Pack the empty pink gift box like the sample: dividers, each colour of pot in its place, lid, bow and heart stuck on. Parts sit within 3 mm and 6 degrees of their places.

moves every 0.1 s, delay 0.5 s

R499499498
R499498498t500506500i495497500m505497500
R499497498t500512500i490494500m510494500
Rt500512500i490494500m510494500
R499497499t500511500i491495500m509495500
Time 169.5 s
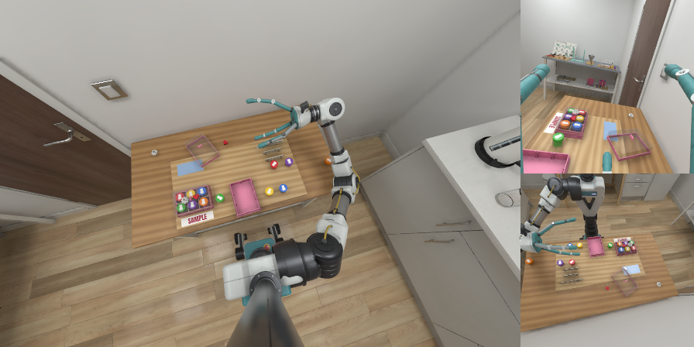C570 R494636345403507475479532592175t500404700i583548700m417548700e598694309

Rt500511500i490495500m510495500
Rt500511500i490495500m510495500
Rt500511500i491495500m509495500
Rt500511500i491494500m509494500
Rt500511500i491494500m509494500
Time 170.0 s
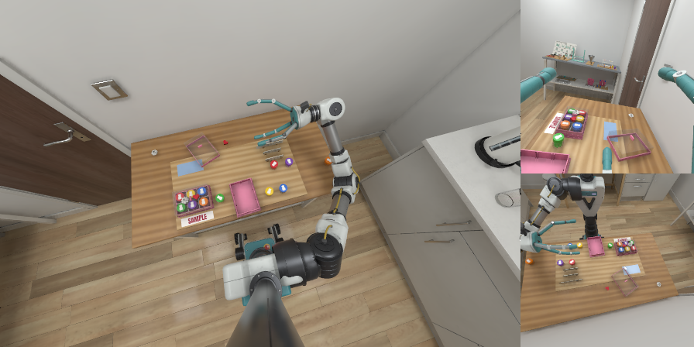C570 R494636345403507475479532592161t500413700i575543700m425543700e598694309

Rt500511500i490494500m510494500
Rt500511500i490494500m510494500
R498498497t500511500i490494500m510494500
Rt500511500i490494500m510494500
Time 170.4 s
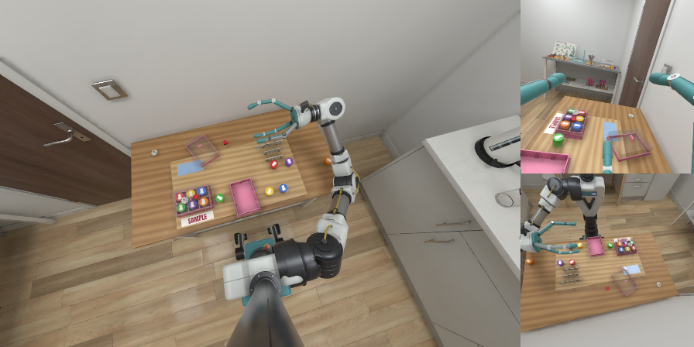C570 R494635345403507475479532592130t500429700i562536700m438536700e598694310

R498498497t500512500i490494500m510494500
Rt500512500i490494500m510494500
Rt500512500i489494500m511494500
Rt500512500i489494500m511494500
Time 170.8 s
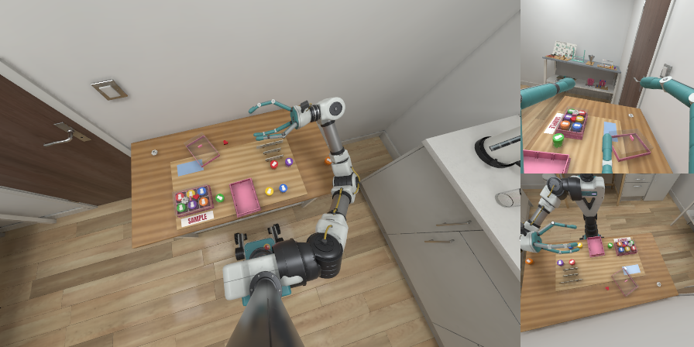C570 R494635345403507475479532592102t500443700i550529700m450529700e598694310

Rt500513500i489494500m511494500
Rt500513500i489494500m511494500
Rt500513500i489494500m511494500
Rt500506500i489494500m511494500 B493501502
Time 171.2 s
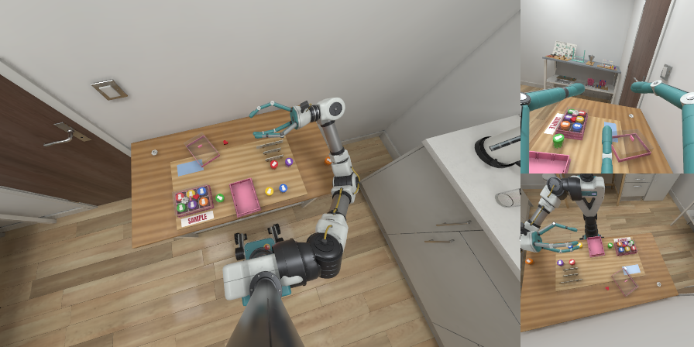C570 R494635345403507475479532592072t500459700i538521700m462521700e598694310

Rt500506500i495497500m505497500 B480502505
Ri495497500m505497500 B463504510
Rt500509498i492495497m508495497 B451505513
Rt500501500i498499500m502499500 B445506515
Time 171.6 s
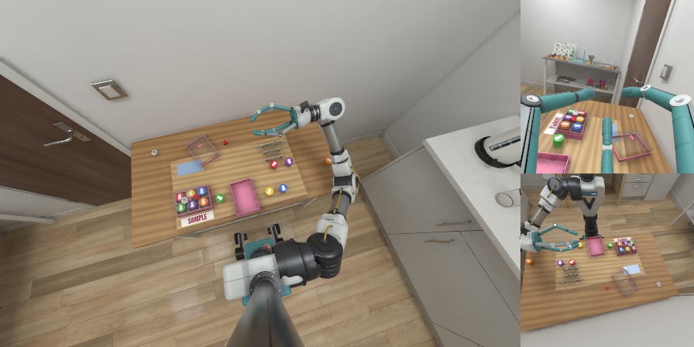C570 R494635345403507475479532592041t500475700i524514700m476514700e598694310

B446505515
B453504513
Rt500499500 B465503509
B482502505
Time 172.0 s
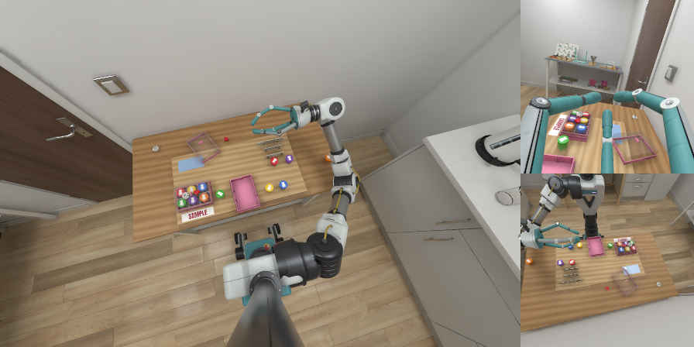C570 R494635344403507475479532592021t500483700i515509700m485509700e597693306

hold
hold
hold
hold
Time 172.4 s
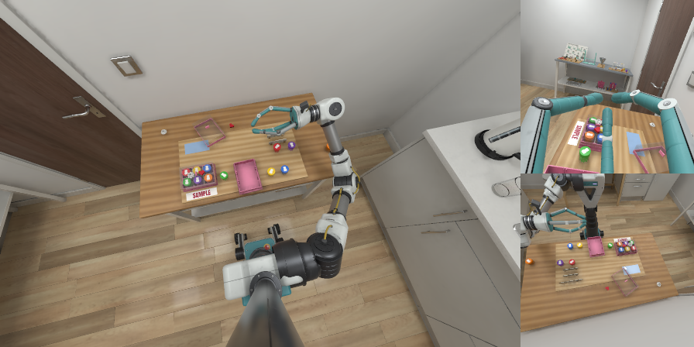C569 R494635345403507475479532592015t500486700i512507700m488507700e598694308

hold
hold
hold
hold
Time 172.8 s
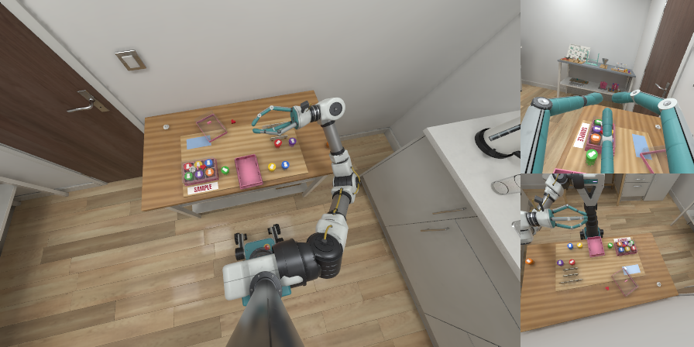C570 R495635345403507475479532592016t500486700i512507700m488507700e598694309

hold
R496502500501500498500
R490509502504501495500
R482519505508501490500
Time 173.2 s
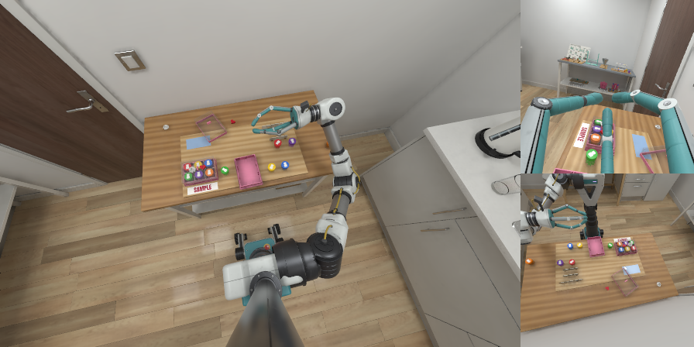C570 R494635345403507475479532592016t500486700i512507700m488507700e598694309

R474531510513502484500e499480510
R470543515518502477500e500471514
R471554522522503472500e501463515
R477564530525503467500e501458516
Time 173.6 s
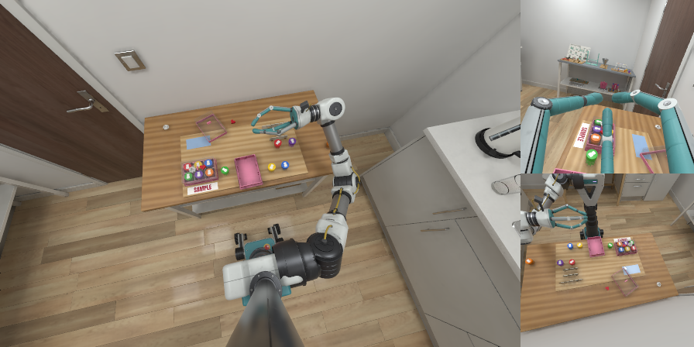C570 R494635345403507475479532592016t500486700i512507700m488507700e597694310

R489570538528503462500e501454515
R504572547530503459500e501450514
R521569554530503456500e502448511
R538561559530504455500e503448508
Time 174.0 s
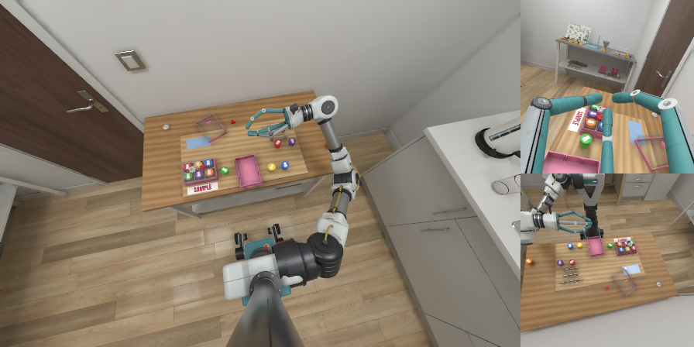C570 R487645348405523478484524596016t500486700i512507700m488507700e597689313

R552551561528504456500e504450505
R563538561526504458500e505453502
R568526556522504461500e506458499
R566515549518504465500e504464498
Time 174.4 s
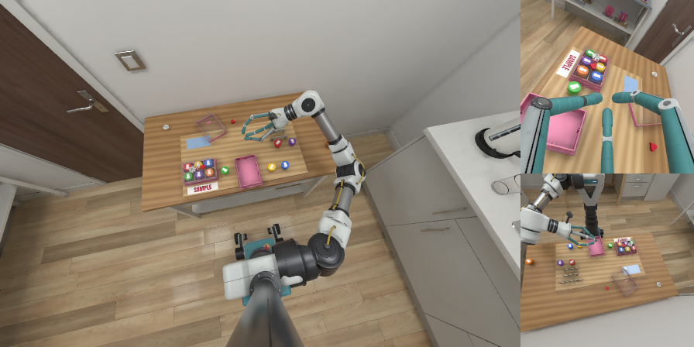C570 R483665358417555490491504599016t500486700i512507700m487507700e596675318

R559507539514504471500e504471497
R546501528511503478500e502479498
R530499517507502486500e501487499
R515498508
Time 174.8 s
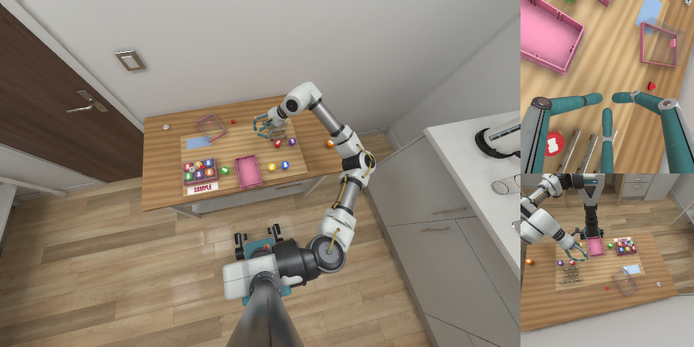C570 R496687378451586515489477597016t500486700i512507700m487507700e598660320

hold
hold
hold
hold
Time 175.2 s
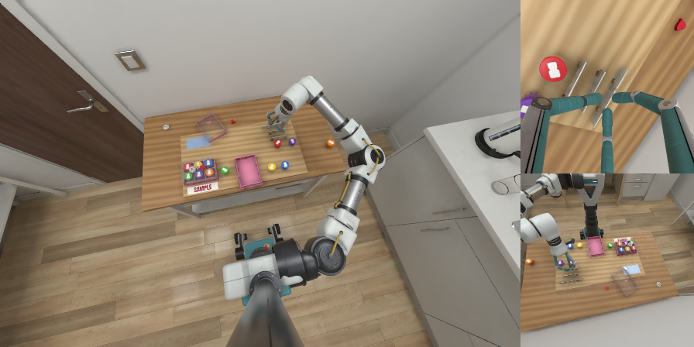C570 R520693396487593535481463591016t500486700i512507700m487507700e599649319

R499499499499504501500
R499500500498508503500
R498502501497516506500
R498503503496523508500
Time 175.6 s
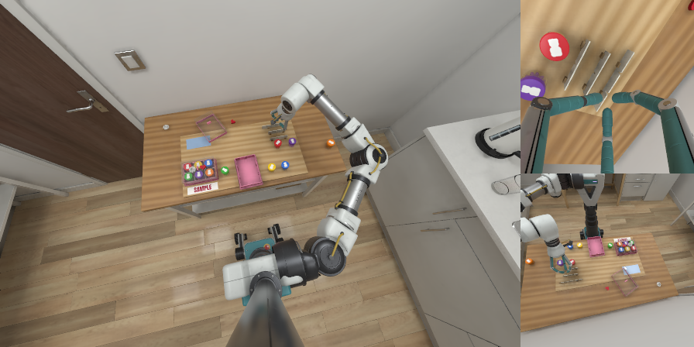C570 R525693398493592538480462590016t500486700i513507700m487507700e599647319

R498505504494531511500
R497505505493535512500
R497506505493538513500
R496506505493539512500
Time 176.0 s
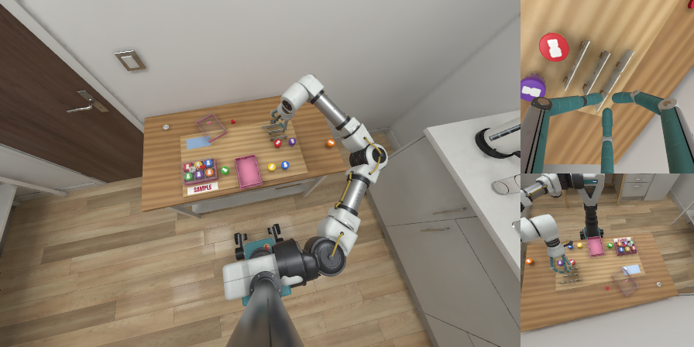C570 R525693398494592537483462591016t500486700i513507700m487507700e598647319

R497507505493540512500
R497507505493541511500
R497507505493541511500
R497506505493541510500
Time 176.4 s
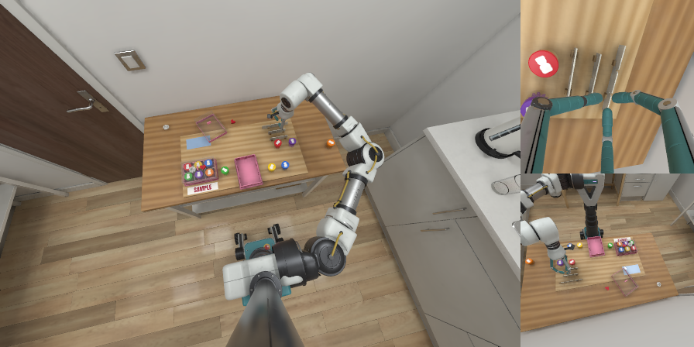C570 R525694399494594534508466594016t500486700i513507700m487507700e596648321

R497506505493541509500
R497506506494541509500
R497507506494542508500
R497507505494542508500
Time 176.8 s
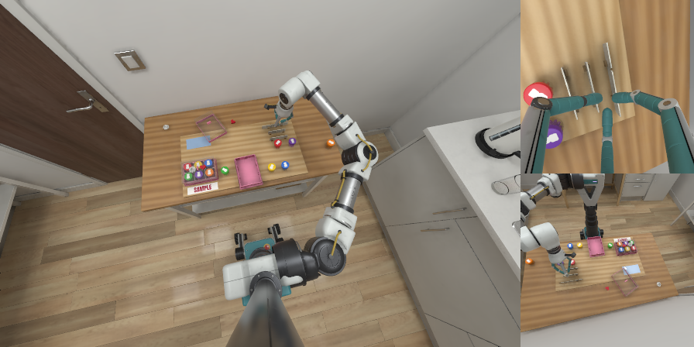C570 R524697401495596528554479581016t500486700i513507700m487507700e592650323

R497507505494542507500
R497507505494541507500
R497506506494542506500
R497506505494542506500
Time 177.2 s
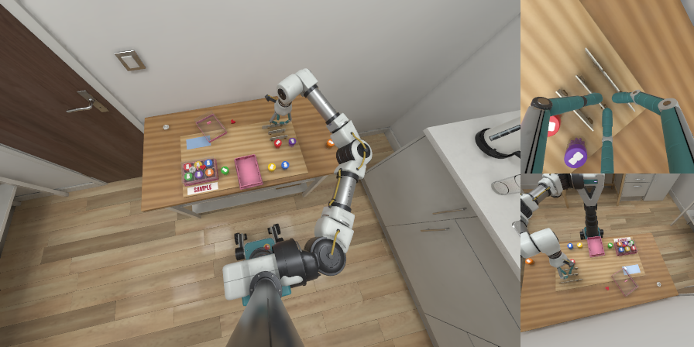C570 R523699402496597523583490555016t500486700i512507700m487507700e587651325

R497506505494542505500
R497506505494542504500
R497507505494542503500
R497507505495542503500
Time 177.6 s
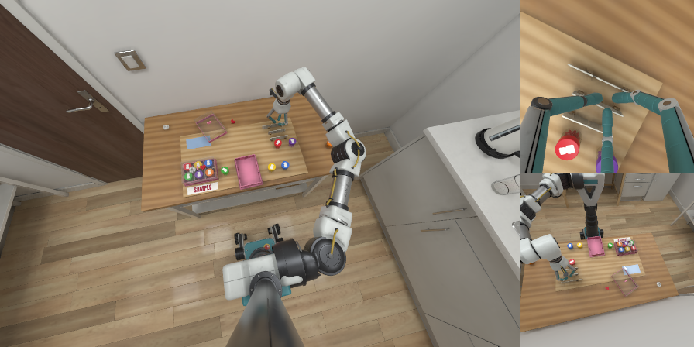C570 R523703404497598517600501508016t500486700i513507700m487507700e583652327

R497507505495542502500
R497506505495542502500
R497506505495541501500
R497506505495540501500
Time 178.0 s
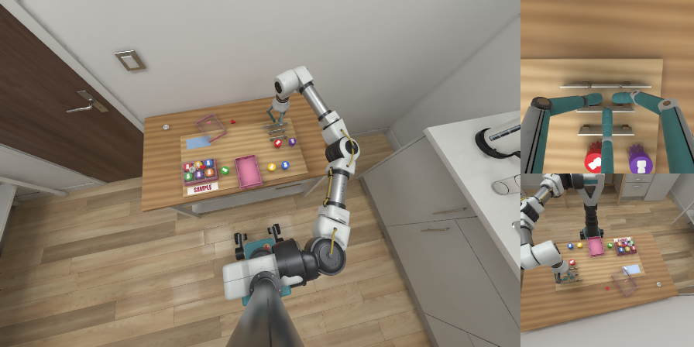C570 R522705406498599511593506464016t500486700i512507700m487507700e578652329

R498505504496535500500
R498505503497530500500
R498508502498522500500
R499512501499515500500
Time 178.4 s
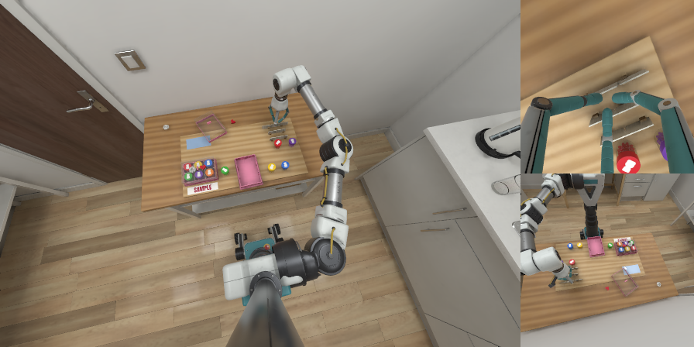C570 R521708408499600506567505426016t500486700i512507700m487507700e572653330

R499515500499508500500
R499516499
R499511498
R499506498
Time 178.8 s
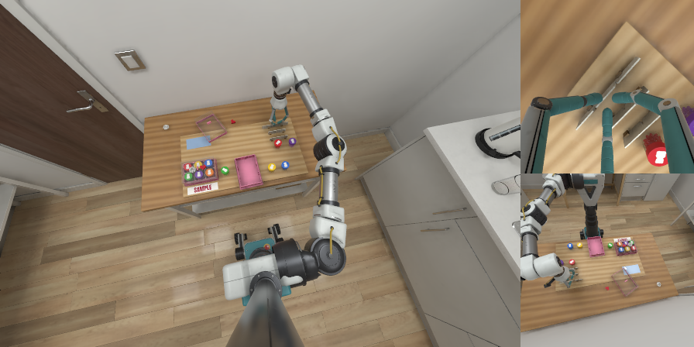C570 R521710409499600501534501406016t500486700i512507700m487507700e566652332

hold
hold
hold
R499498498500501499500t500505500i495497500m505497500
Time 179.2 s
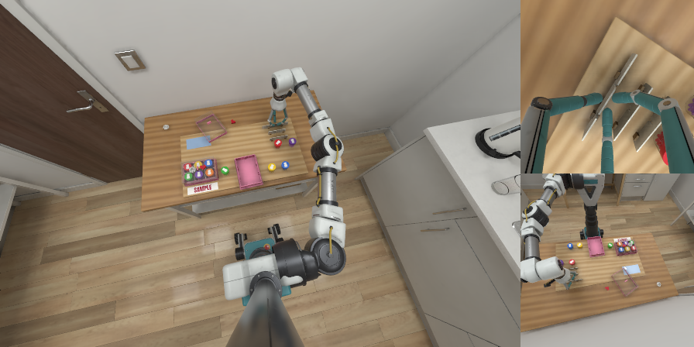C570 R521714410499600500521500402016t500486700i513507700m487507700e564654332

hold
R499498497t500505500i495497500m505497500
Rt500505500i495497500m505497500
Rt500505500i495497500m505497500
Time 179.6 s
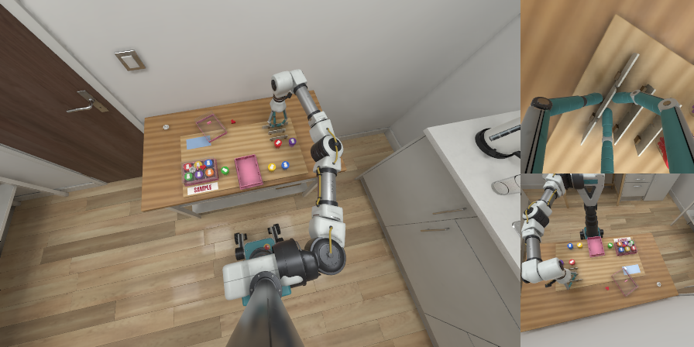C570 R521716410499600500521500402016t500486700i513507700m487507700e565655332

Rt500501499i498499499m502499499
Rt500506497i493495496m507495496
Rt500511495i487491493m513491493
Rt500515494i484489492m516489492
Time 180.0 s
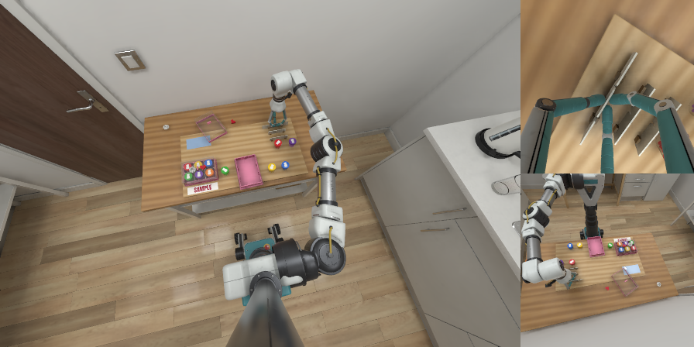C570 R521716410500600499520499402007t500490700i508505700m492505700e564655332

hold
R499497499
R499492499t500513495
R499485498501499500500
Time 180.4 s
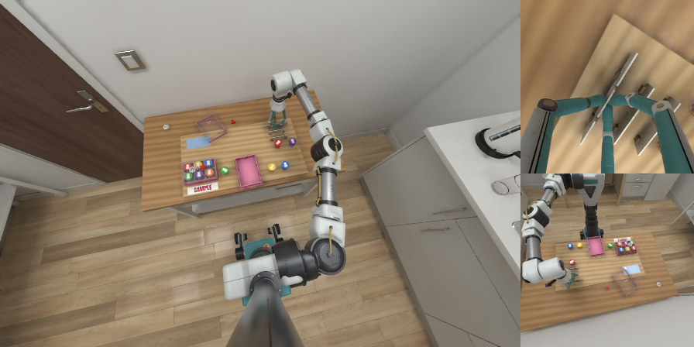C570 R521716409500600499520499402002t500492699i506504700m494504700e565655332

R498474495502498500500
R496465490503495501500
R491461479506489501500
R484462467511481502500
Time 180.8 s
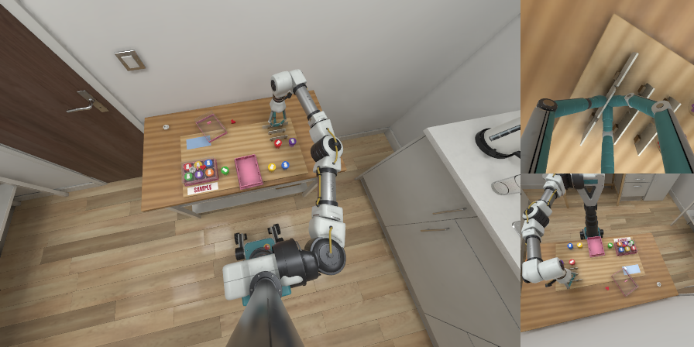C570 R521716409500600499520499402000t500493699i504503699m496503699e565655332

R478469452515473502500
R474477441519468501500
R471483434520464500500
R469487431520462498500
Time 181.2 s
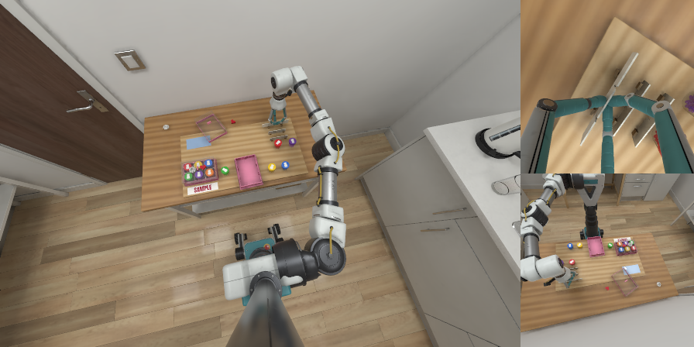C570 R521710409500600501522501402000t500493699i504503699m496503699e566652332

R467490430516460496500i486489493m514489493
R466494430511460493500
R465497431505460491500
R465501433499460489500
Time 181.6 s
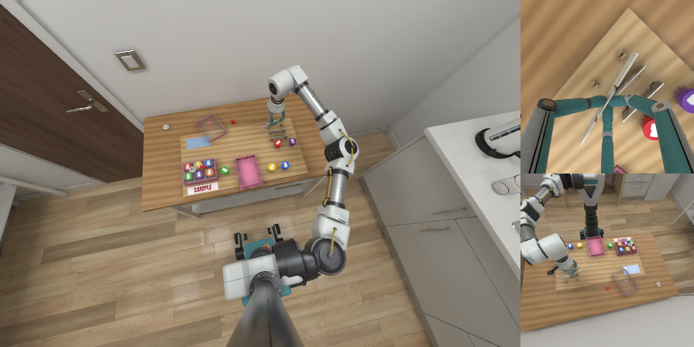C570 R515700398496599515544515412000t500493699i504503699m496503699e580652328

R465504435493460487500
R465507437489460486500
R465509439486461486500e466487513
R466510442484462487500e462488513
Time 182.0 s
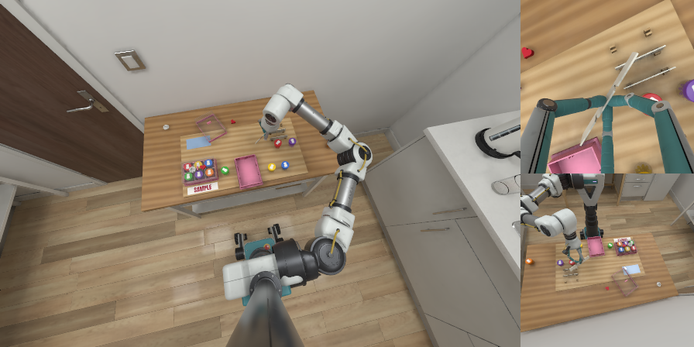C570 R506696381491595531572528437000t500493699i504503699m496503699e590654324

R471511449485466489500e467483510
R476513457486472492500i486488493m514488493e471490508
R483514470490480495500e481496505
R490514480493488497500e488503503
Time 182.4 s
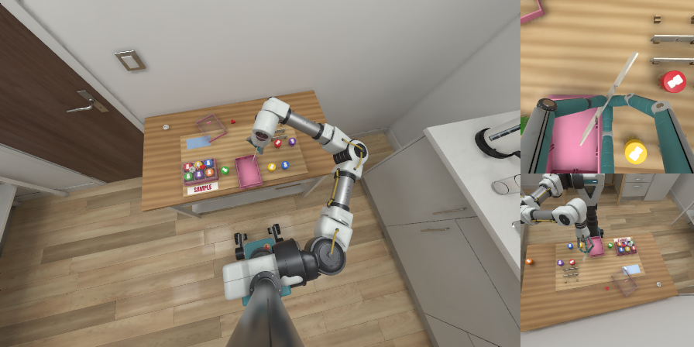C570 R495697361489596526595518474000t500493699i504503699m496503699e584653327

R495510490e496505501
R498506494
hold
R499500498
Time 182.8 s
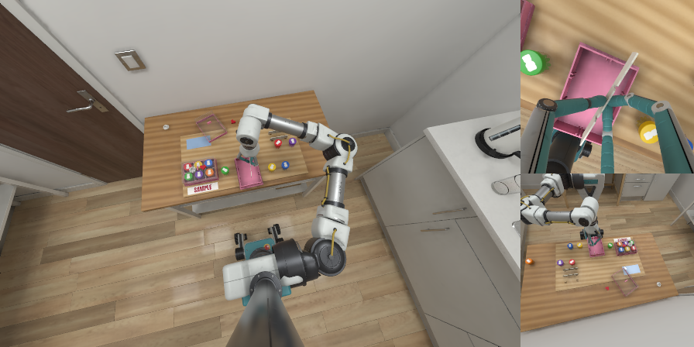C570 R486701340497600506599502515000t500493699i504503699m496503699e574648330

hold
hold
hold
R499502500501500499500
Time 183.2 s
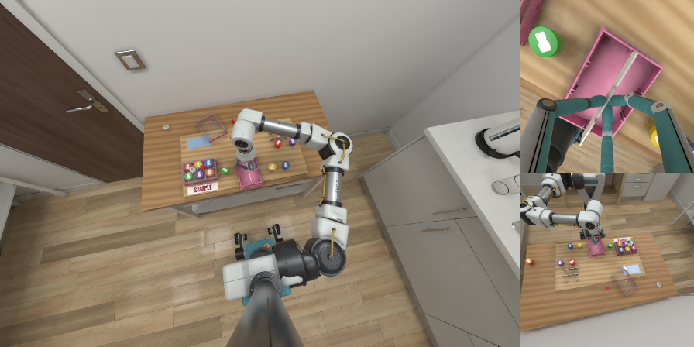C570 R483705335500600500597500525000t500492699i504502699m496503699e571648331

R498505501502501499500
R498510501i487488493m513488493
R499514501502501499500
R499516500
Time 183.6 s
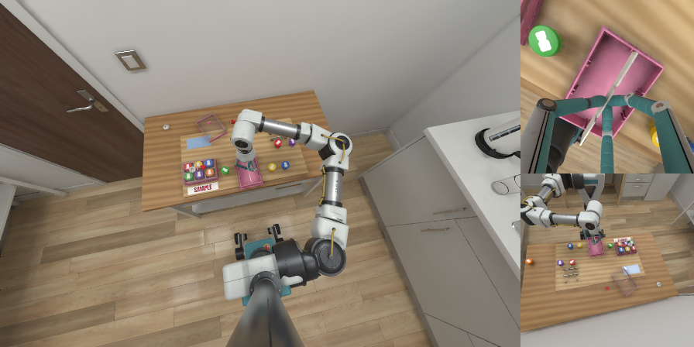C570 R483706335500600500597500525000t500492699i504502699m496503699e571649331

R499517499
R499516499
R499514499
R500510499
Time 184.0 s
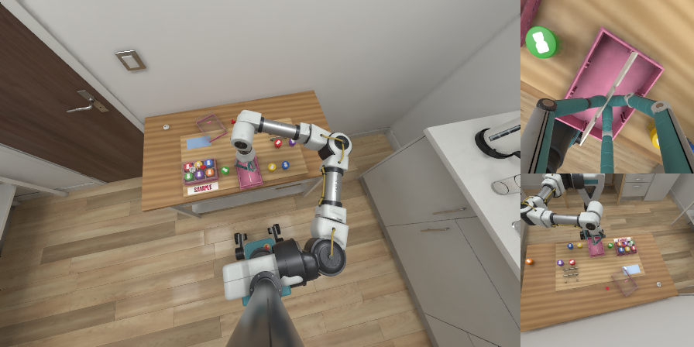C570 R483707336500600501597499525000t500492699i504502699m496502699e570649331

hold
hold
hold
R499499499
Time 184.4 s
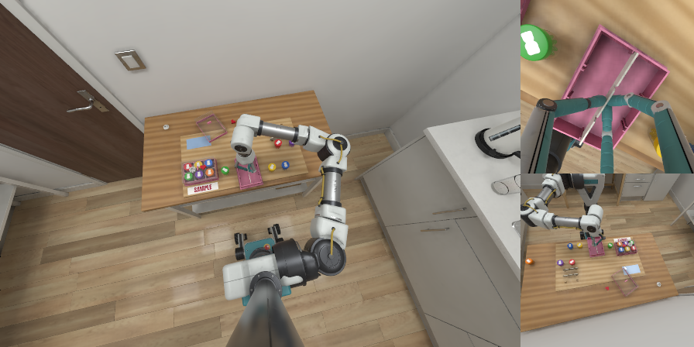C570 R483712336501600502597499524000t500492699i504502699m495502699e570652331

hold
hold
hold
R499498499t500507498i494494497m506494497
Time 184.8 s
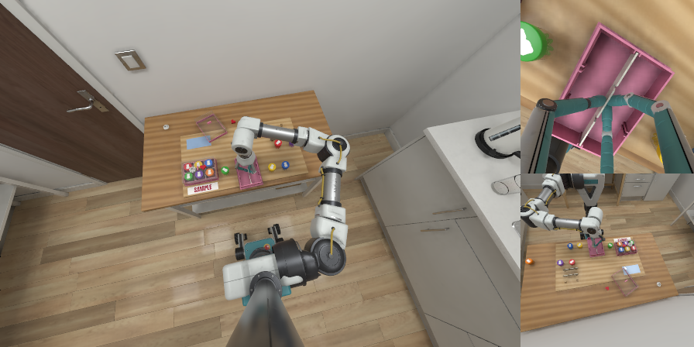C570 R483715336501600502597499524000t500492699i504502699m495502699e570653331

Rt500499500i500500501m500500501
Ri501500500m499500500
Rt500499500i501501500m499501500
Rt500499499i502501499m498501499
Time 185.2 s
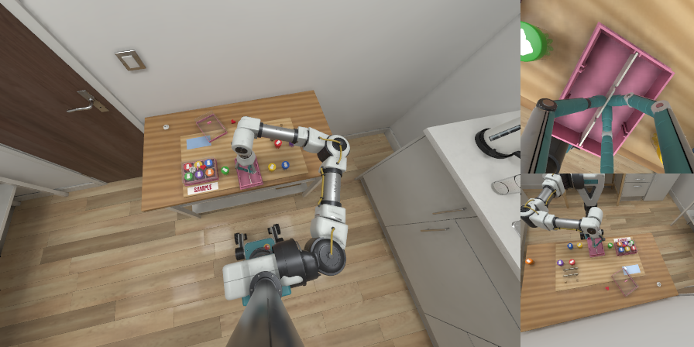C570 R483715336501600502597499524000t500492699i504502699m495502699e570653331

Rt500498499i503501499m498501499
Rm498501500
Rt500499500
R499498499t500500501i502501501m497501501
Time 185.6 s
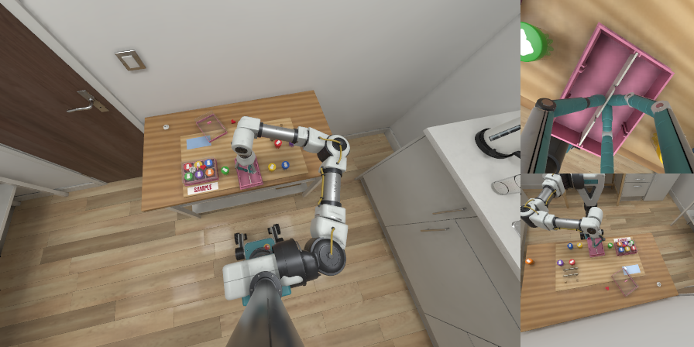C570 R483715336501600502597499524002t500490699i505503700m494503700e570653331

R499492499
R500485499i502501501m498501500
R501478501501503500500i501501500m499501500
R504474505502506501500
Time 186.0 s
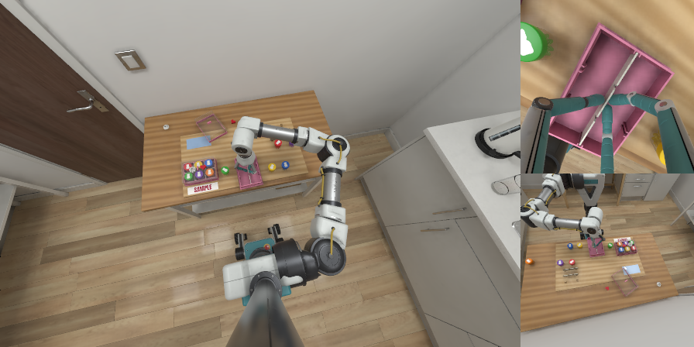C570 R483715336501600502597499524006t500489698i508504699m493504699e570653331

R511477514505513502500t500499500
R518482523508521504500
R526489533510530507500
R532493540512536510500
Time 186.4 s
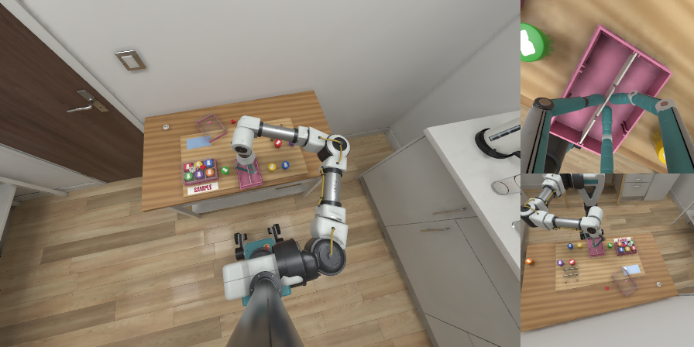C570 R483713336501600502597499524010t500488699i510505699m490505700e570652331

R536496545512540512500
R538498548512542513500
R538498550510543514500
R538498551508544514500
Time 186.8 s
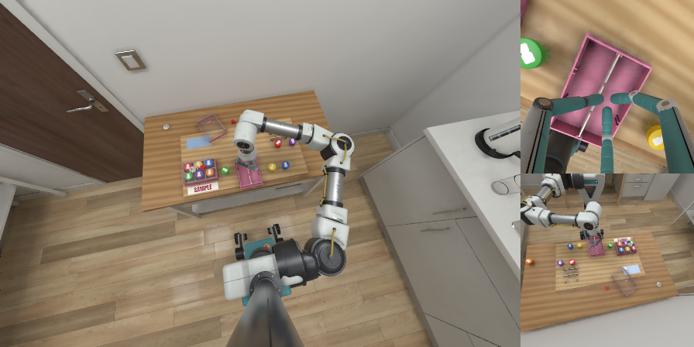C570 R485707339500600505599499516011t500488699i510506699m490506699e574649330

R538497552506544513500e531504484
R538498553504544513500
R537497552503543512500
R535498550502541512500
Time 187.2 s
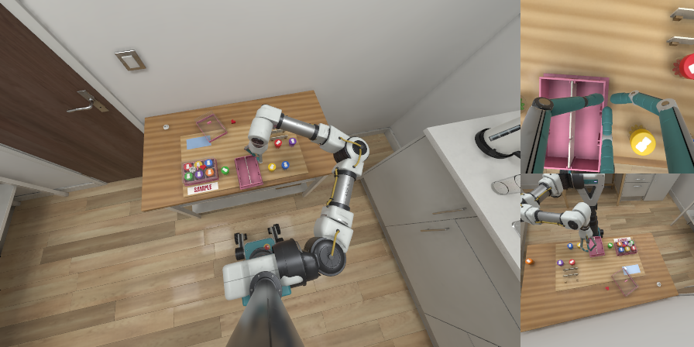C570 R496705355493598520596512474011t500487699i510506699m490506699e587649326

R532498545501537510500
R527498538501531509500
R520498529501524507500
R514498520501517505500
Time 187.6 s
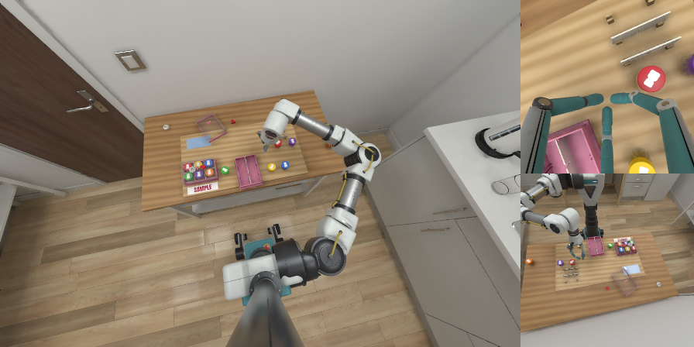C570 R507705372491595530571528435012t500487699i510506699m490506699e596651321

R508498511
R504498505501505501500
hold
hold
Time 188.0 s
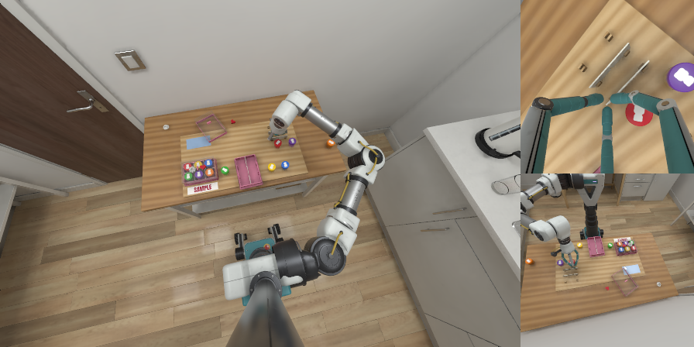C570 R518704387493594535535535413012t500487699i510506699m490506699e599652319

hold
R501501502497500499500
R504503506492500498500
R509507514484500497500
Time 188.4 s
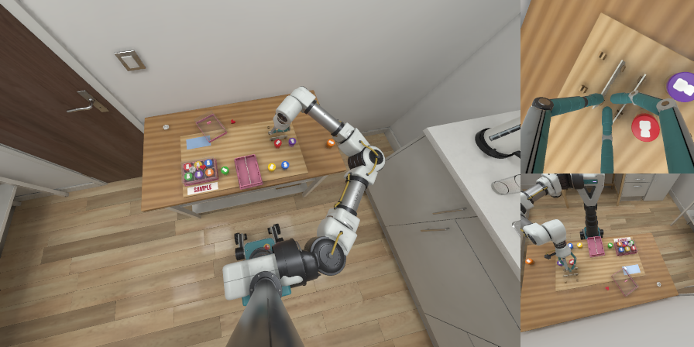C570 R521704392494593536520536409012t500487699i510506699m490506699e599652319

R513510519479500497500
R515512521476500496500
R515512519478500497500
R511514514483500497500
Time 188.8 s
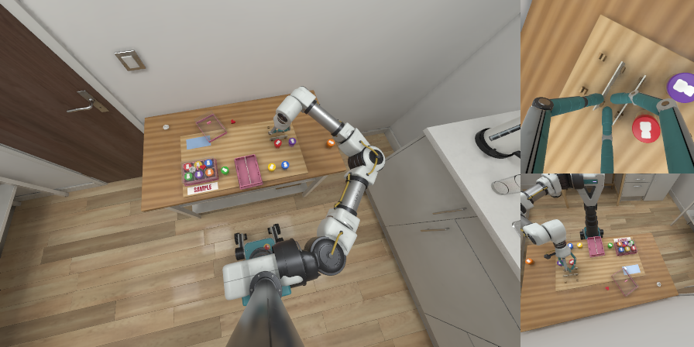C570 R522704393494593536519536409012t500487699i510506699m490506699e599652319

R508516509488500498500
R504518504
R502517501
hold
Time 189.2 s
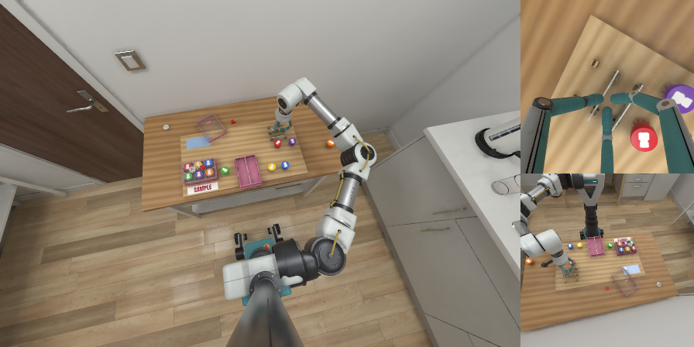C570 R526708397498598517520517404012t500487699i510506699m490506699e591652324

R500505499
hold
hold
hold
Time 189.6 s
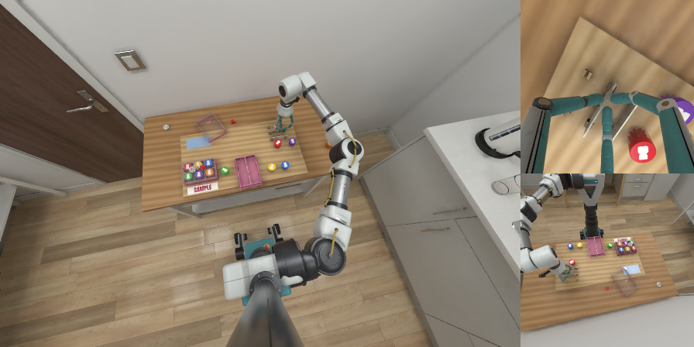C570 R529713400500600501520501402012t500487699i510506699m490506699e581653327

hold
hold
Rt500504500i496498500m504498500
R499498499
